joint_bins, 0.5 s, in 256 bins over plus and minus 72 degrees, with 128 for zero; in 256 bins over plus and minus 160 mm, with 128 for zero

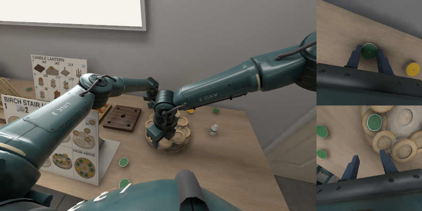R joints 109 1 -119 102 -78 55 37, 366 59 115, 4 7 -100, 84 -55 0, 49. L joints 83 9 -122 39 -83 46 41, 687 163 21, 37 3 -93, 9 -100 1, 36. Torso joints 427. Base. Head 12 42. Camera 111 17 541, 72 15 -67, 20 -98 0

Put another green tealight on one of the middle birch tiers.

127 111 126 134 95 109 171 145 145 134 131 149 130 144 108 57 128 128 128 128 128 128
